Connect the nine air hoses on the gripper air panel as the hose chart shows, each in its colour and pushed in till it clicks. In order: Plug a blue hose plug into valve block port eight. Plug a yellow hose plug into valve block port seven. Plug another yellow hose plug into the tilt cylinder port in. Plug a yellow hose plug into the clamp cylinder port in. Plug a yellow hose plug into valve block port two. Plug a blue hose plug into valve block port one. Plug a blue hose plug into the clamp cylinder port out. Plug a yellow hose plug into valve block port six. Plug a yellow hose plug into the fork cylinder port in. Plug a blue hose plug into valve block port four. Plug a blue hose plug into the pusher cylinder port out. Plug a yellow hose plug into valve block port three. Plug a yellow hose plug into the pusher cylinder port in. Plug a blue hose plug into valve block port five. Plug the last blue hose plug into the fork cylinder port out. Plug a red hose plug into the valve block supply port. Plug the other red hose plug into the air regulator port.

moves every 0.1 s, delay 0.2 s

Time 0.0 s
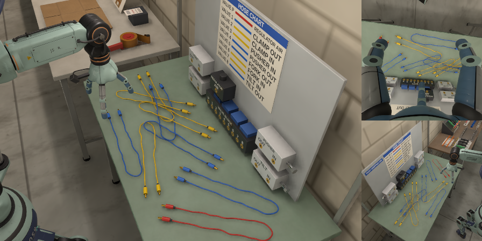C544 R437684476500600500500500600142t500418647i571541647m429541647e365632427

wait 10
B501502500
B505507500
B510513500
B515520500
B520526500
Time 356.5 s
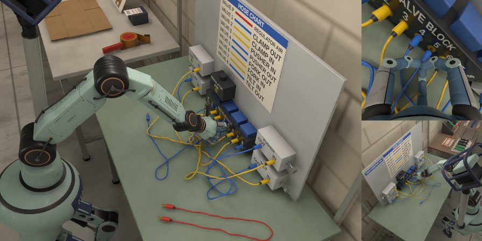C544 R539764514561567543559499419001t500491633i506503630m492506634e443660472

R510499505t500510493
R512499505
R512500505
R510501505
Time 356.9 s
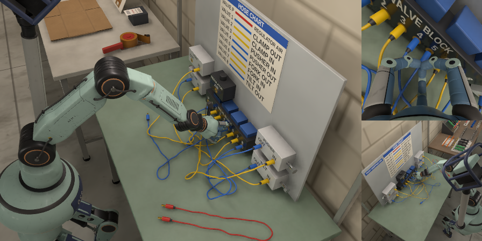C544 R541764515561566544559500419001t500490633i505503629m492506634e444661472

R511501505
hold
R511501505
hold
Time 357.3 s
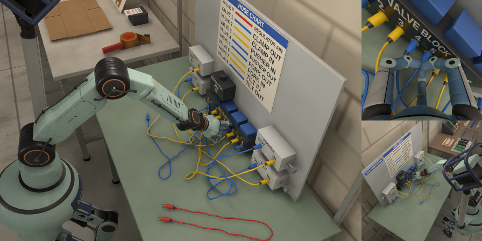C544 R542763515561566544559499419002t500490633i505502629m491506633e445661472

hold
R506501503t500509495i495498497m512493491
R502501501t500503497i501501500m505497495
R501501501t500496499i508505503m497501498
R500501500t500493500i510506504m494503500
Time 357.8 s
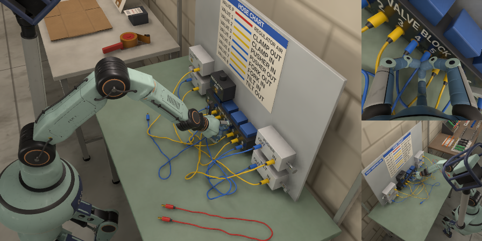C544 R542763515561566544559500419002t500490633i505502629m491506633e445661472

R498499499t500493501i510506504m493503501
R495496498i508505503m493503501
R493490497t500499500i504502501
R490483496t500498500i502501500m494503500
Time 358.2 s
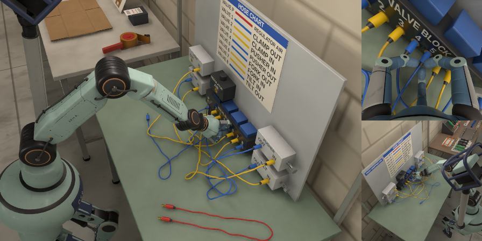C544 R542763515561566544559499419016t500483633i514508632m487508632e444661472

R485478495
R479473496500499500500m499501500
R470471498499494499500m502499500
R462472501497487498500
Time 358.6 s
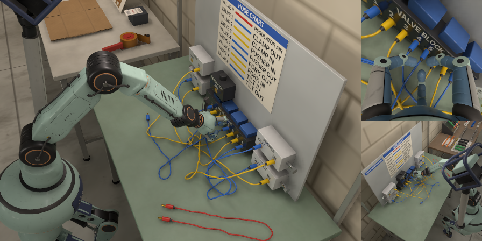C544 R536755513561565544559499419024t500481633i516509633m481511632e439655470

R457476505495482498500
R456484508494479497500
R458491510494476497500
R459494511494475497500
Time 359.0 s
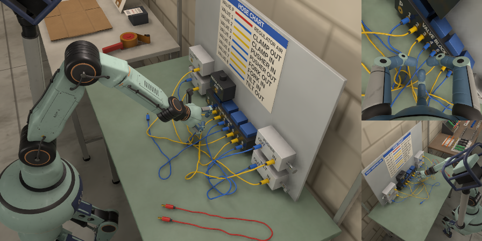C544 R522744514556566551571494430023t500481633i517509633m483510632e426643467

R460498512494474497500
R461501514494474496500
R462505515493474496500
R463506515493474497500
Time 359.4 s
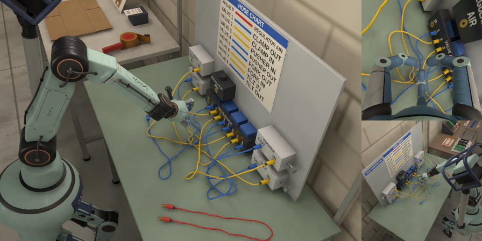C544 R504741519540568561590484459022t500481633i517509633m483509632e418639465

R463509516494474497500
R464511516494474497500
R465515517494475497500
R465518519494475496500
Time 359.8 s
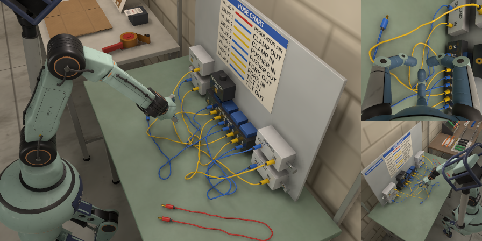C544 R487744525520573566597475497022t500481633i517509633m483509632e415637466

R466522520494476496500
R468526520494479497500
R473529518496485498500
R480528515498490499500
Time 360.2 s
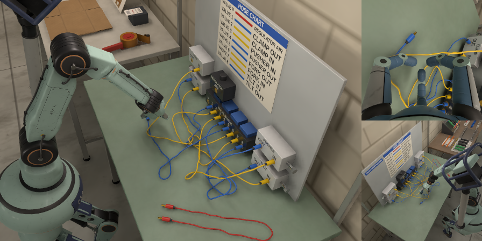C544 R471752533502578562589471534022t500481633i517509633m483509632e417639469

R487524511
R493518507499499500500
R497513504
R499507503
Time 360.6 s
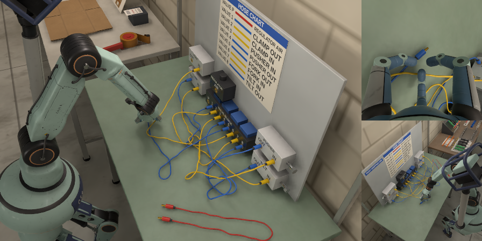C544 R462764540493581559582471550022t500481633i517509633m483509632e423643476

R500503501
hold
hold
R500501501
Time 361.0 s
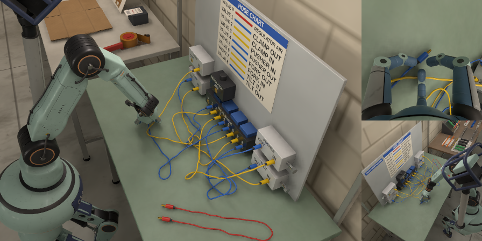C544 R461768541493581558582471550022t500481633i517509633m483509632e425645478

R500503502501500500500
R500505502
R500505502
R500505502
R500505501
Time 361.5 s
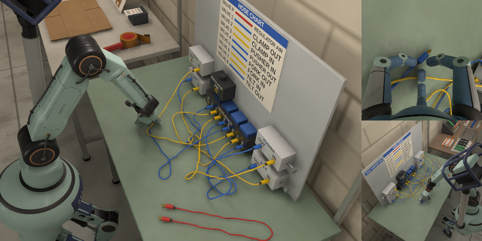C544 R461769542493581559582471549022t500481633i517509633m484510632e426645478

R500506500
R500506500
R500506500
R500499500
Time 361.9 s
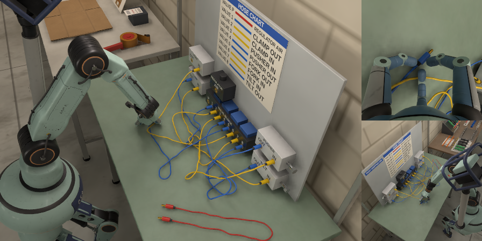C544 R461771542494581559582471549022t500481633i517509633m484510632e427647479

Rm497498502
hold
hold
hold
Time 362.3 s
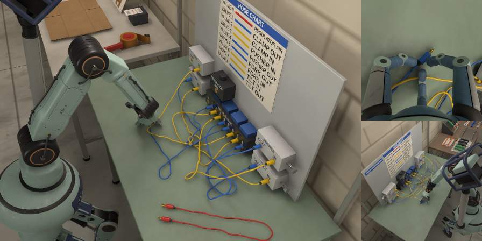C544 R461771542494581559582470549022t500481633i517509633m484510632e427647479

hold
R499502500t500505500i496498500m504496500
hold
R500502500t500505500i496498500m504496500
R500502500t500504500i495497500m504496500
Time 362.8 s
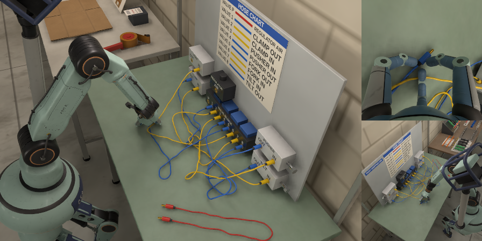C544 R461772542494581559582470549019t500483633i515509633m486510633e427647479

Rt500504500m504496500
Rt500502500i499500500m504496500
Rt500499500m504496500
Rt500499499i500500499m504496499
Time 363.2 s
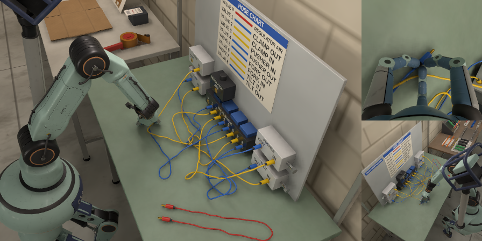C544 R461772542494581559582470549010t500487633i512507633m491507633e427647479

Rt500503498i496497498m502497497
Rt500505497i494496496m504496495
hold
Rt500506497i494496497m504495496
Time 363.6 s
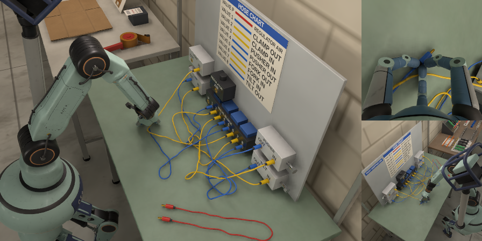C544 R461772542494581559582470549008t500487633i512507632m493506633e428647479

Ri494497497m505494495
Rt500507496
Ri494497497m506493494
R500499500i496498498
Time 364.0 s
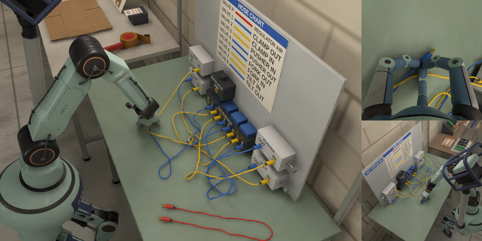C544 R461772542494581559582471549004t500488633i508504630m494507633e428647479

R500498500
R499496500504499501500t500504498i499500501m503494497
R499495500508499501500t500505497i499501500m504494496
R500493499512500501500m504495497
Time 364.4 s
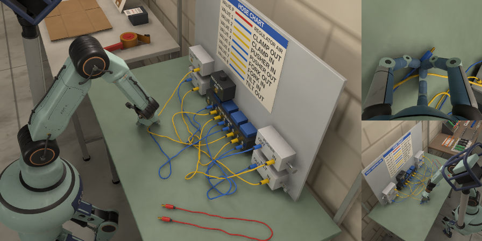C544 R461771542493580559582470549002t500489633i506502629m494507632e427647479

R501490500514501501500
R501489502510500500500
R502489504504500498500m504494496
R504488507500502497500
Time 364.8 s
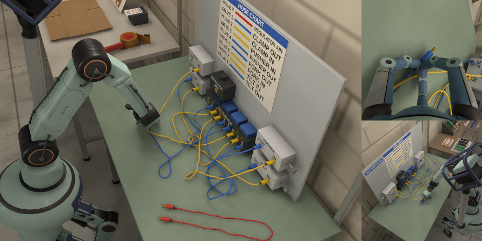C544 R461767542492569572582464544002t500489633i507503630m494507633e429648477

R505486511498505497500
R507485515497507497500t500504498i497500499m505495496
R509484517496509496500t500502499i498500500m504497497
R510485518496510496500t500503499i497499499m505497497
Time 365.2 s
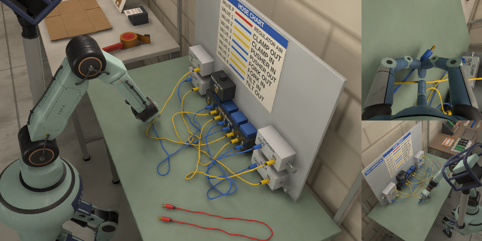C544 R463762546498569572583460540000t500491631i507503630m494504632e426645476

R510486517496511497500t500504501i498499502m504498501
R506492511i497499502m502498501
Rt500504500
R501500500t500503498i498500499m503497497
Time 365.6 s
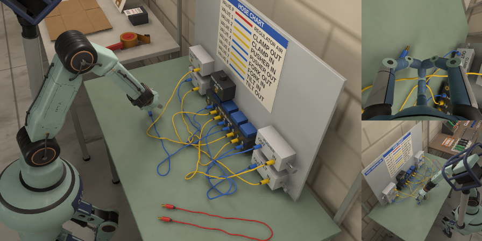C544 R467756553511573568585459531000t500492633i507503631m494504633e419641478

Rt500506496i495498496m507495494
Rt500505496i496498497m506496495
R500499500500501500500t500504497i497499498m505497496
R499497500500502500500t500497498i503502499m498500497
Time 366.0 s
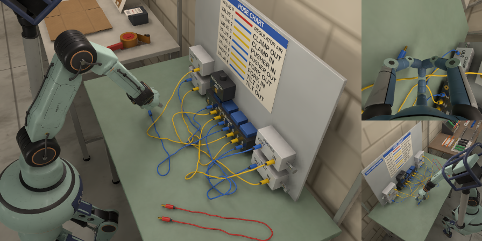C544 R467756554512573567586458530000t500493634i507504633m494504634e419641478

R498495500499505500500t500487499i511507500m489506498
R497496500498511501500t500482499i515509500m484509499
R496498499497515502500m485508500
R495500499495519503500
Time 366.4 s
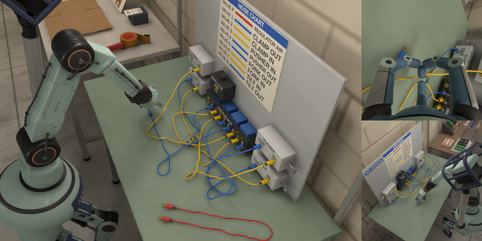C544 R467754554516574566588459525011t500486633i512507632m490506632e417640478

R495501499494522505500t500497500
R494502500494523506500
R495503500493522506500
R496504500493524507500
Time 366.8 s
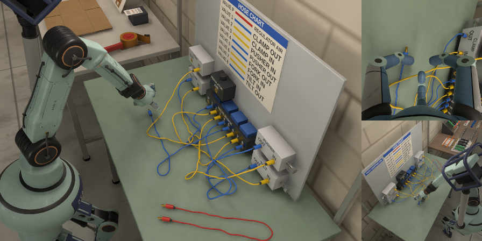C544 R465754553529579554594466501035t500474633i522513632m478513632e412638478

R496505500493524509500
R496506500493524510500
R496507500493525511500
R496508500493525512500
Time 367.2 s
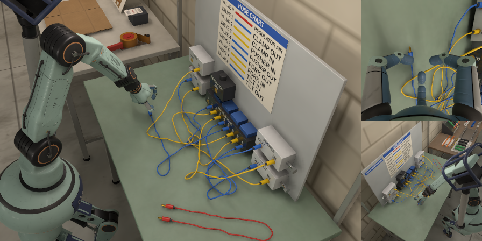C544 R464757553534588534592476471036t500474633i522513632m477513632e410638482

R496509500493523513500
R497508500494519512500
R498508500495515510500
R498510500496511507500
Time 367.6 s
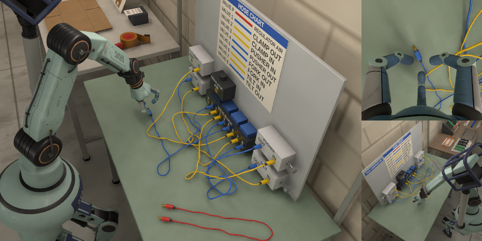C544 R462760552526596514580487442036t500474633i522513632m477513632e412641488

R499510500497507505500
R500508500
R500506500499501501500
R500503500
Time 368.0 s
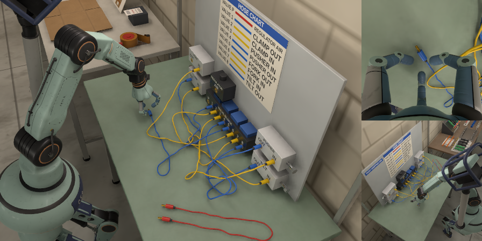C544 R461764552517598505572491431036t500474633i522513632m477513632e415644493

hold
hold
R500501500
R500503500
R501505501500499500500
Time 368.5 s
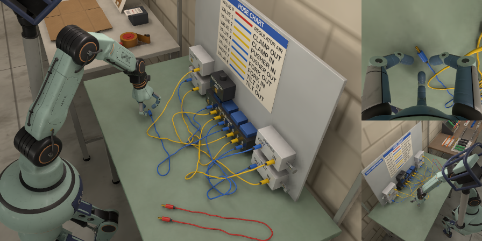C544 R461766552517598505572491431036t500474633i522513632m477513632e416645494

R501505501500498500500
R501506501
R501506500501499500500
R501506500
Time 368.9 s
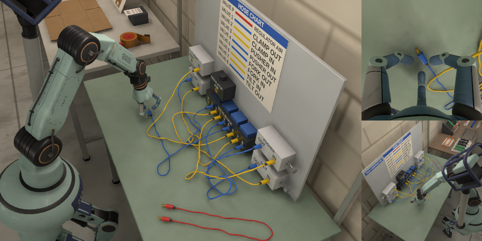C544 R461768552517598505573491432036t500474633i522513632m477513632e417646495

R501505501
R502505501
R502505501
R501506500
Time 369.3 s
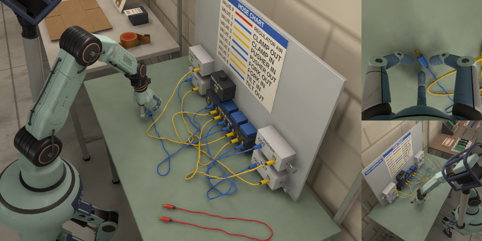C544 R461770552517598506573492432036t500474633i522513632m477513632e418647496

R500506500
R500505500
R500505500
R500506500
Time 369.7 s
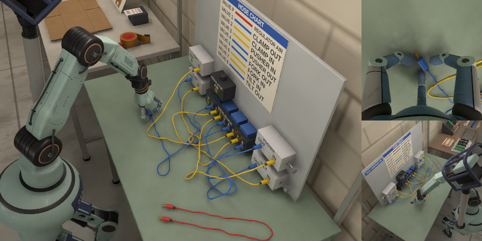C544 R462772552517598506573492432036t500474633i522513632m477513632e419649497

R500506500
R500499500
hold
Rm500500501
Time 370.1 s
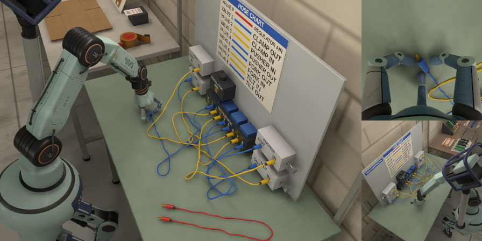C544 R462774553516598506573492432035t500475632i522513632m478513632e420649498

hold
R500500500
hold
R500501500t500505500i496497500m504498500
hold
R500502500t500505500m504498500
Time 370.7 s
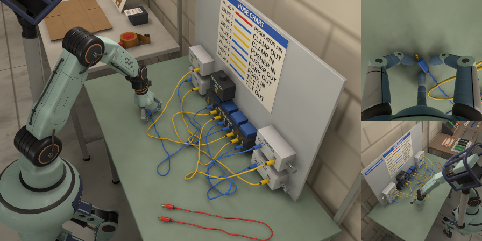C544 R462774552517598506573492432036t500474633i522513632m478513633e419649498

Rt500503500i496498500m504498500
Rt500503500i496498500m504498500
Ri496498500m504498500
Rt500503500i496498500m504497500
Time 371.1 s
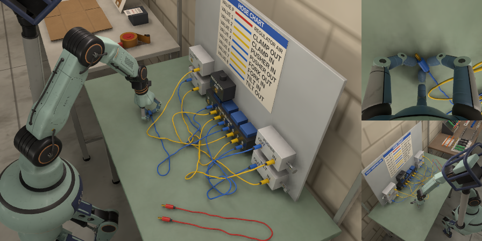C544 R462774553517598506573492432026t500480632i518510633m482511632e419649498

Rt500503501i500501500m499500501
Rt500500499i497499498m502499499
Rt500500499i495498497m503498498
Ri495497497
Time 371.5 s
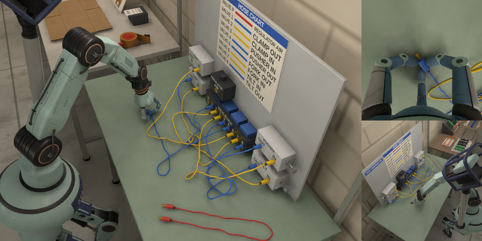C544 R462774552517598506573492432020t500483633i516509633m484509633e419649498

Rt500502499i495496497m504498498
R500501500i495497498
hold
Rm504500499
Rt500504499i493496496m506498498
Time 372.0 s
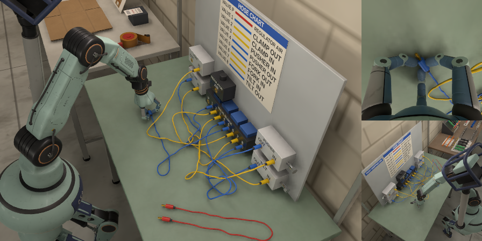C544 R462774552517598506573492432019t500482632i515508632m485508632e420649498

R500500500t500506497i489494493m509496495
R501496501500501500500t500507496i488493492m510496494
R502487503500503500500t500507496i487492491m510497494
R503482507500505500500m509499496
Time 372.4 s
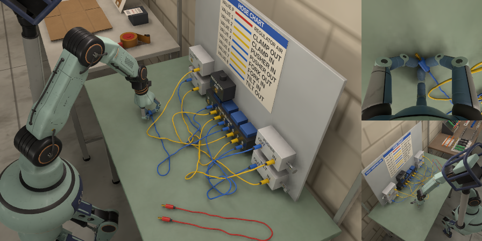C544 R462774552517598506573492432016t500483632i515509633m487506631e420649498

R504485511499508500500i488492492m509501496
R506490514499512500500t500505497
R509494517500515500500i488491492
R510496520500517499500
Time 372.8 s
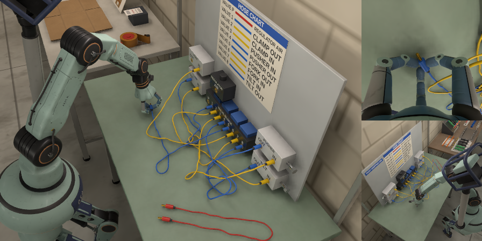C544 R463767556517599504566491425014t500485631i515509632m488504631e418648498

R510498522500518499500
R510499522500518500500m509503496
R510500522500519500500
R510502522500519499500
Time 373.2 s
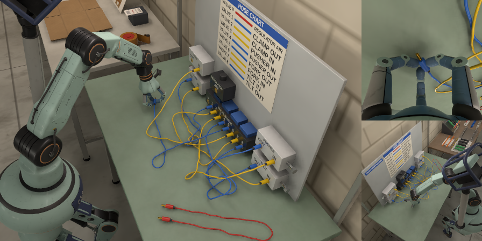C544 R467766563518598500548491412014t500485631i515509632m488504631e420653504

R509504521500517499500
R509505519500515500500
R508507516500514500500
R506511512500511499500i488490492m509504496
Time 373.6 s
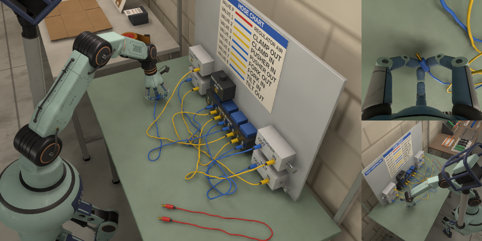C544 R472767574517598494519491402014t500485631i515509632m488504631e422661511

R504516509500507499500
R502516505500504500500t500503498i493494496m504501498
R501509502t500501500i499500500m501500500
Rt500498500i501501500m498501500
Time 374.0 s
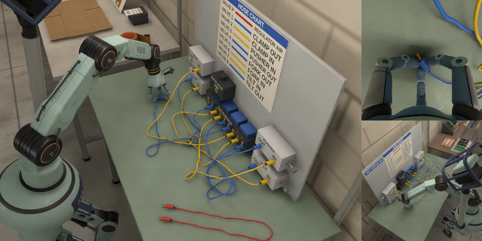C544 R474771578516598492505491401014t500485631i516508633m489505631e424669518

Rt500496500i502502499m496502500
Rt500491501i506504499m491506500
Rt500490501i506504499m491507501
Rt500494501i504503500
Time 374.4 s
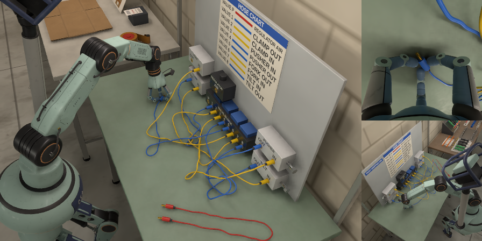C544 R474774579515598492504491400019t500482631i518510633m486506631e425671518

Ri501500500m497503501
hold
Ri499499500
hold
hold
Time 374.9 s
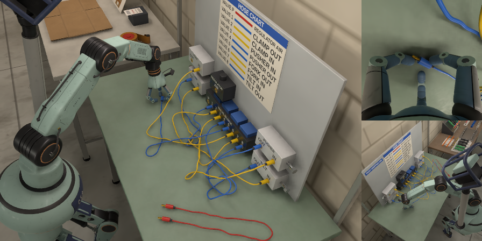C544 R474774579515598492504491400034t500475632i522512632m479512632e425670518

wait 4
R500499500
R500496500
R500491500
R500485500501500499500t500505500i496498500m504498500
R500477499502497497500
R500472497502493494500i496498500
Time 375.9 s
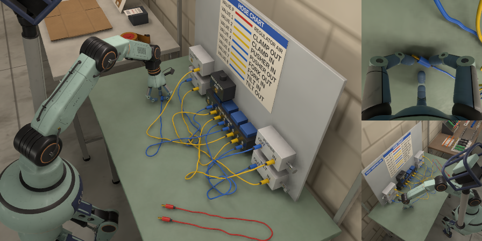C544 R474772579515598492504491400034t500475633i522512632m479512632e425670518

R499474496502487490500t500500499i499499500m501500500
R499479496501482487500t500502498i495498497m504498498
R500484495501478486500t500500499i498499499m502499499
R500488495501477487500t500503499i494497497m505497497
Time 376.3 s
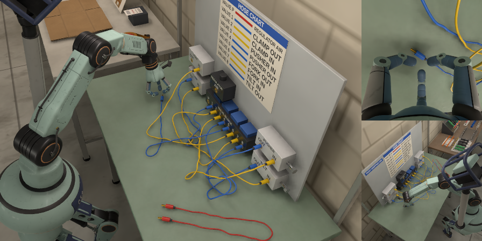C544 R474761578525597497514493401025t500480632i518510632m482510632e420660513

R499490495500477488500t500501502i501500502m499500502
R500492495500476489500t500502500i498499500m502499500
R500494495501475490500t500500501i503501502m498501502
R500495494501475491500i502501501
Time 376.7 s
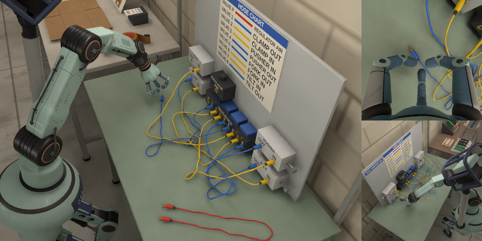C544 R474755576543590510545488411018t500481631i514508630m486508630e415651505

R501495494501475491500t500499501
R501496495502475492500m499501501
R501498495501474494500
R502499495501474494500
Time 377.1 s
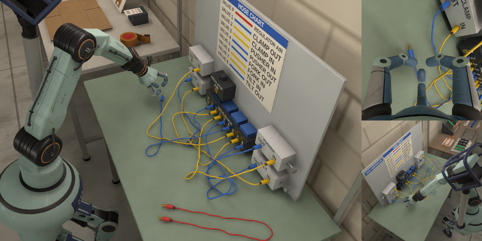C544 R475752574549582529572480434021t500481632i516509632m484509632e413645497

R502501495501474495500
R501502495500473496500
R502504497499472496500
R502507497499472497500
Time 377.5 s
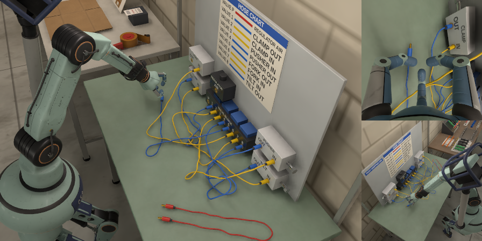C544 R475751573541578548590473466022t500481633i516509632m484509633e415643490

R502510498498471498500
R503513499497472499500
R503520501496476500500
R503524503497482501500
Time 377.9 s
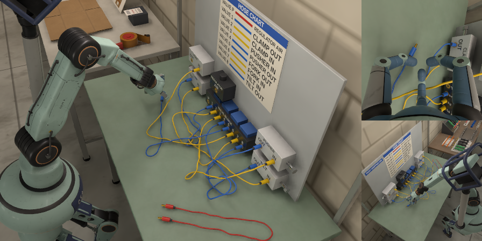C544 R475754572522577560594468506022t500481633i516509632m484509633e420645488

R502523505498489501500
R501520505498496501500
R500513503
R500508502500500501500
